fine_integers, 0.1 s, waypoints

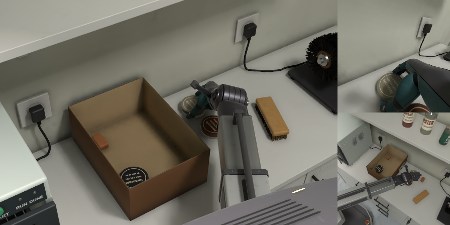R 751 -362 24, 44 32 -84, 58 -81 0, 80, tips 15 0 122, 23 94 122, 6 96 123, -9 31 78, -18 32 71. Camera -147 343 1096, 59 -40 -70, -54 -84 2
75105,-36216,2415,-27181,-8746,-8034,8008,1524,-31,12204,2344,9394,12171,606,9560,12263,-853,3134,7842,-1849,3224,7053

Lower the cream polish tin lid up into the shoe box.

75443,-35901,2056,-27142,-8844,-8034,6956,1529,550,12205,2347,8314,12287,604,9152,12264,-853,3134,7642,-1749,3224,6953
